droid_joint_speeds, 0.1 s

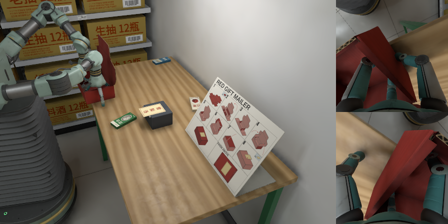R joints 95 3 -94 71 -117 106 109, 537 43 15, 0 1 -100, -26 97 1, 137, tips 0 -73 147, 67 39 146, -68 38 146. L joints -51 144 36 109 -84 66 139, 466 254 24, 1 1 -100, -28 96 1, 3, tips 0 15 143, 4 -4 140, -6 -4 141. Torso joints 223. Base. Camera 680 -1291 828, 15 80 -58, 98 -18 0

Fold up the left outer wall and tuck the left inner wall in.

[0.07, 0.06, 0.04, 0.11, 0.01, 0.01, 0.00, 0.26, 0.000, 0.000, 0.000, 0.000, 0.000, 0.000, 0.000, 0.000, 0.000, 0.10, -0.01, 0.00, 0.03, 0.04, 0.07, -0.04, 0.92, 0.000, 0.000, 0.000, 0.000, 0.000, 0.000, 0.000, 0.000, 0.000, 0.001, 0.000, 0.000, 0.00]
